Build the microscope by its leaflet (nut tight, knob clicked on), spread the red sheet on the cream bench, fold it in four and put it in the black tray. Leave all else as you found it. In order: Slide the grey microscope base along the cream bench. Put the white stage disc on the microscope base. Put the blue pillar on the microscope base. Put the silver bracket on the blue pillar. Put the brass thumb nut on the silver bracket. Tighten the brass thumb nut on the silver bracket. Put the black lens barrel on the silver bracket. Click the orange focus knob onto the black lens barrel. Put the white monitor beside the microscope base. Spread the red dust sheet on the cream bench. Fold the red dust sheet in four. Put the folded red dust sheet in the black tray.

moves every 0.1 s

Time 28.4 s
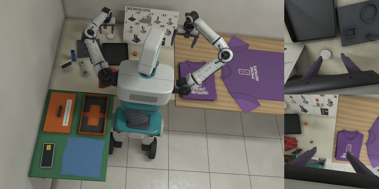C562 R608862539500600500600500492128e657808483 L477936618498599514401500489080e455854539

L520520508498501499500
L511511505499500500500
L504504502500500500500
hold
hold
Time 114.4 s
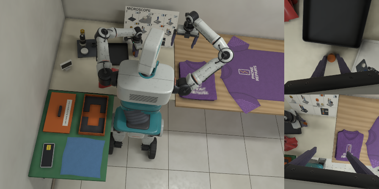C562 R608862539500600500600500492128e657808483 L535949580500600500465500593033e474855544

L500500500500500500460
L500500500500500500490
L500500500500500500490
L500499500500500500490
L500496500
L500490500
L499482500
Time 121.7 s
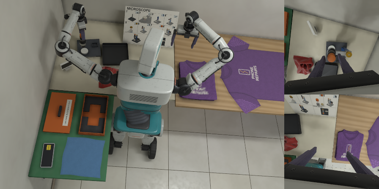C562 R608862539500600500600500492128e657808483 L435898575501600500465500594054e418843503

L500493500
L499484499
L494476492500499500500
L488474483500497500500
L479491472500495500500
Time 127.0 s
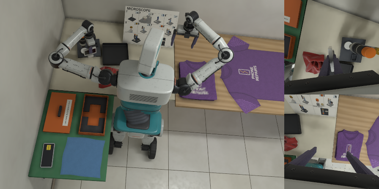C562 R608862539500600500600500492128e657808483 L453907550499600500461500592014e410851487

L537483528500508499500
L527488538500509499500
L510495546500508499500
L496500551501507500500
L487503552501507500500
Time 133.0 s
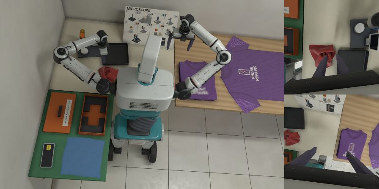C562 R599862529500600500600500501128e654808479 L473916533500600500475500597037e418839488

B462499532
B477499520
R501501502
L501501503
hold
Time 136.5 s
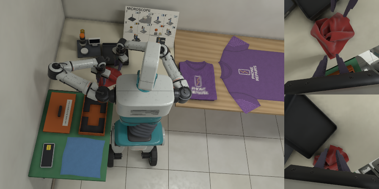C562 R501939537491599492562500422036e573849513 L473940503500600500593500463037e412850466

R500500501
hold
hold
hold
R500500501
R501500501 L500499501
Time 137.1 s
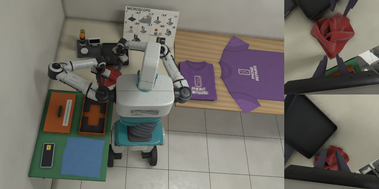C562 R501939538490599493562500422036e573849514 L473939503500600500593500464037e412850466

hold
R500500501 L500500501
hold
hold
R500504499 L500504499
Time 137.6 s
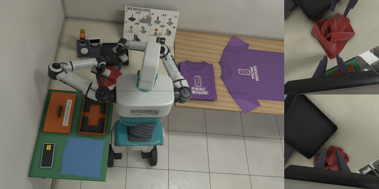C562 R501939538490599493562500422036e573849514 L473940503500600500593500464037e412850467

R500508499 L499508499
R499513500 L499513499
R499517501 L499517499
R499517500e499518501 L499517499e498514500
R500515500 L499515500e498514499
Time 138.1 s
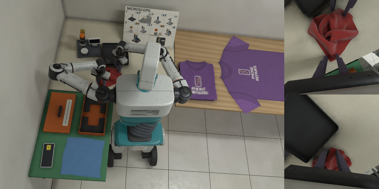C562 R501947538490599492563500422036e572855514 L473947503500600500593500464037e412853468

R500510500 L499510500e500505501
R500505500 L500505500
R500502500
hold
hold
R500502500500500500464 L500501500500499500490
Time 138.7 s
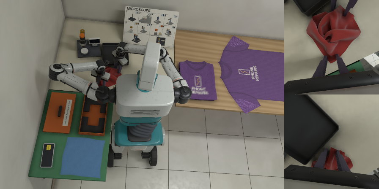C562 R501949538490599492562500422036e572857514 L473949503500600500593500464037e412855468

R500502500500499500500 L500501500500499500490
L500501500500499500490
R500502500500499500500 L500501500500499500500
hold
R500502500500500500500 L500501500500500500490
R500502500500501500500 L500501500500501500490
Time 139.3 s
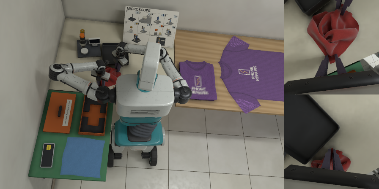C562 R501949538491599492563500423009e572858514 L473949503500600500594500465027e412855468

L500501500500502500490
R500502500500501500500
hold
L499501499500500500492
L499501499499500500492
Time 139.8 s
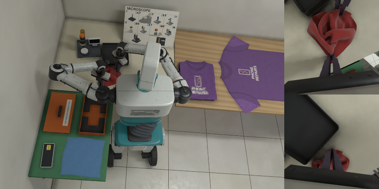C562 R501949538490599492562500422009e572857514 L473949503500600500593500464008e412855468

L500501500499500500495
hold
hold
R500493500 L499493500
R500486500 L499485500
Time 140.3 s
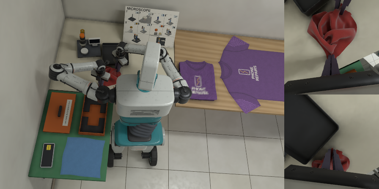C562 R501948538491599492562500422009e572857514 L473948503500600499593500464002e412855468

R501488500 L500488500
hold
L500500500
R499500501 L500500500
hold
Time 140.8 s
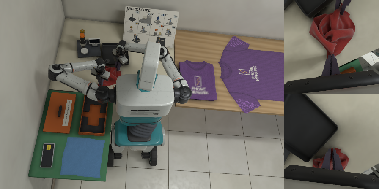C562 R501945538490599492562500422009e573855514 L473945503500600500593500464002e411854467

hold
hold
hold
R504493501501502498500 L502493503
R508484503503504496500 L505483507
R516472507504506495500 L510472512
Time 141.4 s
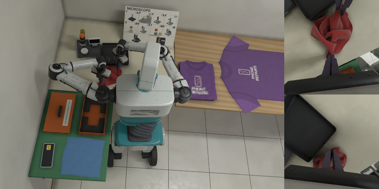C562 R503940539494600496559500419009e573852514 L474940505500600500593500464002e412853467

R523464510504508494500 L515464518
R529460513503514495500 L520460523
R533461514501520497500 L522460527e518478525
R537462516500521498500 L523462529e522476526
R538463516499520499500 L525463531
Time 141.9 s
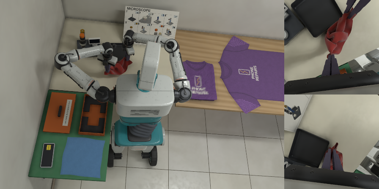C562 R520919547500600500531500405008e585835514 L485919519500600499593500463002e420842479

R539464516499520500500 L525464531
R539464516499519500500 L525464531
R538463517500519499500 L525464530
R538463517500520499500e522480492 L524464530
R538464517500520499500e521482491 L524464531
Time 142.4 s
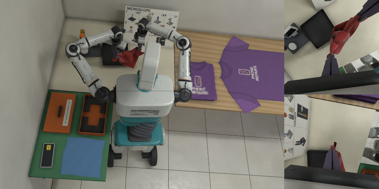C562 R541899556500600500494500400002e601824512 L499899535500600499593500463002e436833492

R539464517500519499500e519485492 L525464531
R539466517500520500500e518487492 L525466531501500500500
R540469517500521500500 L526468532503500499500
R543474518502522501500 L528475535507500498500e532489510
R546479520504524501500 L530480538511500496500e528491508
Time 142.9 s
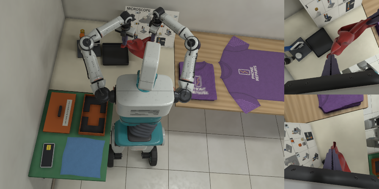C562 R564882566498600502456501410002e613817507 L514882553502600505593500463002e455825500

R549484521505525501500 L531484540513500495500e523495506
R549486522505525501500 L532486541514499495500
R550487522505525502500 L532487541514499495500
R550487522505525502500 L532487541514500495500
R548487521505524502500e519504496 L531488539514500495500
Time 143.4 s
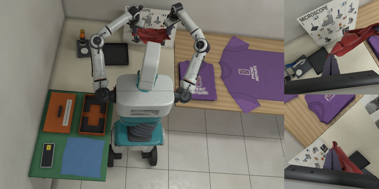C562 R591874577498599512419505441002e626816503 L531874575511595528593500464002e469824504

R544488519505523501500e516505497 L528489536513500495500
R533492514504517500500e509502497 L521491528510500496500
R522495509503511500500 L513494519507500497500
R511497505501506500500 L506497510
hold
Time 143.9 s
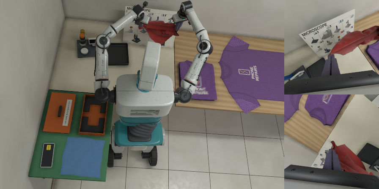C562 R604871583499598517408506462002e631817502 L540871585516590540593500464002e478825506

R501500500500500499500
R500500500
L498500500
hold
hold
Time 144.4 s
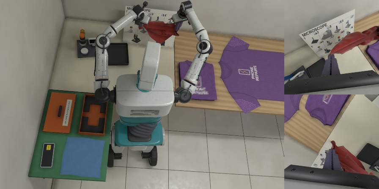C562 R604871583500598518408507462002e630817502 L540871586516590540593500464002e478825506

hold
hold
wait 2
R500502492 L498502492499500501500
R500505482499500500500e517499491 L498505482498500502500
R500508468498501500500e527501486 L498509469495499502500
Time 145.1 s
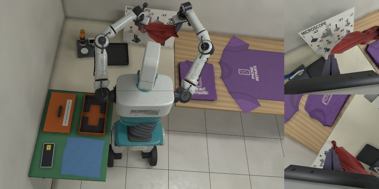C562 R604872580500599517408507461002e634817500 L539872582515591539593500463002e476825505

R499512457496501500500 L498512458493499503500
R498514449496500500500 L497515450491500504500
R498515445495500500500 L497515446490500504500e485492493
R498515445495500500500 L497515445490500504500e487492493
R498515445495500500500 L497516444490500504500e489495495
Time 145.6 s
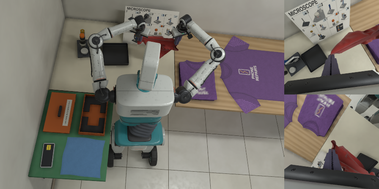C562 R603879553500599512408504462002e650817488 L539879556509596525593500464002e467821502

R498515444494500500500 L497516444489500504500e491498496
R497515444494500500500 L497516444489500504500e494498497
R497516444495500500500e521514484 L498516445490500504500e495498497
R498516446495500500500e520517486 L498516446490500504500e497499498
R499518453495500500500 L498517452490500504500e499501500
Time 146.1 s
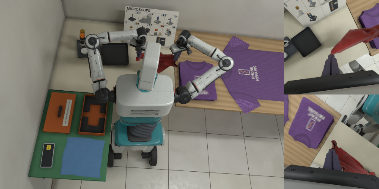C562 R602888524500600504408502461002e662823477 L538888527503600508593500463002e464820500

R498520462495500500500 L498519462491499503500
R498523477 L498524477494499502500
R499527492 L499528492497500501500
R501530504 L500530504
R501530512 L500530512
